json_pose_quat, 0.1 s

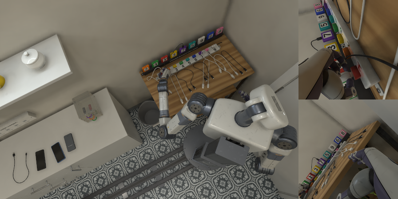R 346 -30 841, -3 100 2, 100 3 1, 96, tips 15 -12 123, 21 106 124, 4 106 125, -13 107 122, -28 104 102. L 331 593 866, 40 78 -47, -87 48 5, 10, tips 17 -29 107, 19 -62 106, 6 -45 63, -10 -43 56, -22 -41 51. Base. Camera -270 212 2256, 23 25 -94, 42 -90 -13
{"right": {"position": [0.346, -0.030, 0.841], "rotation": [0.511, -0.482, -0.507, -0.500], "gripper": 0.096, "thumb": [0.015, -0.012, 0.123], "index": [0.021, 0.106, 0.124], "middle": [0.004, 0.106, 0.125], "ring": [-0.013, 0.107, 0.122], "little": [-0.028, 0.104, 0.102]}, "left": {"position": [0.331, 0.593, 0.866], "rotation": [0.429, -0.425, 0.746, 0.280], "gripper": 0.010, "thumb": [0.017, -0.029, 0.107], "index": [0.019, -0.062, 0.106], "middle": [0.006, -0.045, 0.063], "ring": [-0.010, -0.043, 0.056], "little": [-0.022, -0.041, 0.051]}, "base": [0.000, 0.000, 0.000]}

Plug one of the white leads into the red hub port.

{"left": {"position": [0.331, 0.594, 0.880], "rotation": [0.452, -0.400, 0.755, 0.257], "gripper": 0.012, "thumb": [0.017, -0.027, 0.107], "index": [0.019, -0.064, 0.107], "middle": [0.006, -0.044, 0.067], "ring": [-0.010, -0.042, 0.058], "little": [-0.022, -0.040, 0.053]}}
